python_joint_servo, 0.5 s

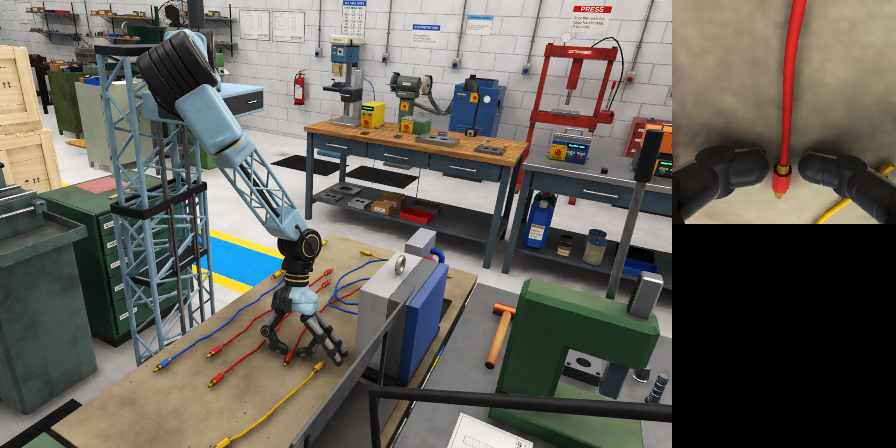R joints 59 87 32 102 -125 46 60, 558 -355 6, 9 -32 -94, 99 11 5, 20, tips 0 -23 158, 30 125 157, 0 20 160, -30 124 157. Torso joints 877. Base. Camera 925 -1160 746, -29 87 -40, 94 34 5
arm.servo_j([1.027, 1.513, 0.560, 1.772, -2.178, 0.797, 1.041])
arm.gripper.move(0.020)
arm.move_thumb(0.000, -0.023, 0.158)
arm.move_index(0.030, 0.125, 0.157)
arm.move_middle(0.000, 0.020, 0.160)
arm.move_ring(-0.030, 0.124, 0.157)
torso.move(0.877)
base.move(0.000, 0.000, 0.000)

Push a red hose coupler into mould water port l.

arm.servo_j([1.026, 1.514, 0.559, 1.770, -2.184, 0.796, 1.045])
arm.gripper.move(0.011)
arm.move_thumb(0.000, -0.018, 0.158)
arm.move_middle(0.000, 0.015, 0.160)
